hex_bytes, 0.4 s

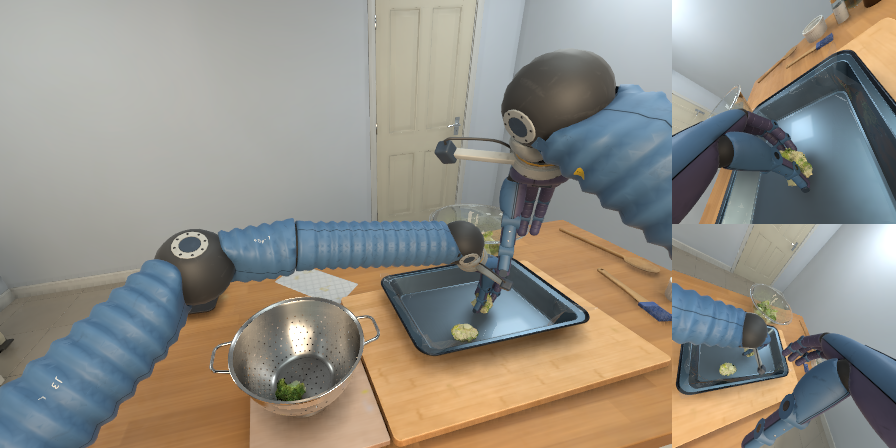R 245 248 403, 0 100 0, 56 0 83, 116, tips 15 -27 139, 23 111 142, 6 111 142, -11 112 137. L 326 516 595, 7 100 6, -78 9 -62, 36, tips 14 -10 144, 23 -60 142, 6 -61 143, -11 -56 138. Camera 559, -3 43 90, 100 7 0

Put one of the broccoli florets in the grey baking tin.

8048018008008007FF0008008008008008008008008008008008008007F08088018008007FFD1F8107FE7FF800800800800800800800800800
